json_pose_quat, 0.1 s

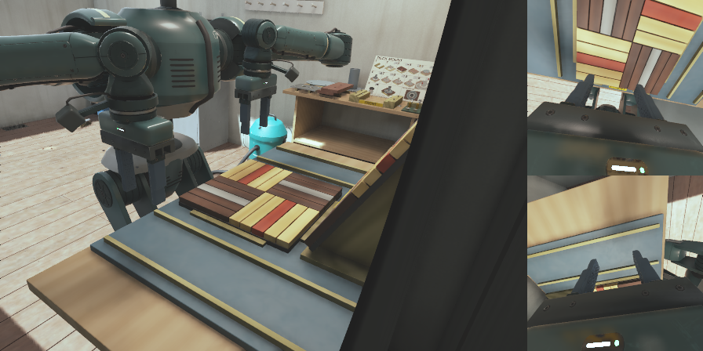R 303 -333 174, 0 1 -100, -100 1 0, 60. L 274 31 192, 0 0 -100, 0 -100 0, 70. Base. Camera 706 -634 436, -46 77 -43, 84 54 6
{"right": {"position": [0.303, -0.333, 0.174], "rotation": [0.005, -0.705, 0.709, 0.003], "gripper": 0.060}, "left": {"position": [0.274, 0.031, 0.192], "rotation": [0.002, -1.000, 0.000, 0.000], "gripper": 0.070}, "base": [0.000, 0.000, 0.000]}

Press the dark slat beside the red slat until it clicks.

{"done": true}
